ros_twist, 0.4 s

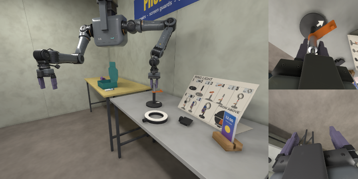R 610 -198 242, 0 0 -100, 0 -100 0, 94. L 204 471 170, 0 0 -100, 13 99 0, 33. Base. Camera 1237 574 417, -93 -25 -25, -26 97 -3

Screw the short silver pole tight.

right_twist: {linear: {x: 0.000, y: 0.000, z: 0.000}, angular: {x: 0.00, y: 0.00, z: 0.00}}
right_gripper: {position: 0.094}
left_twist: {linear: {x: 0.000, y: 0.000, z: 0.000}, angular: {x: 0.01, y: -0.02, z: 2.13}}
left_gripper: {position: 0.032}
cmd_vel: {linear: {x: 0.000, y: 0.000}, angular: {z: 0.000}}
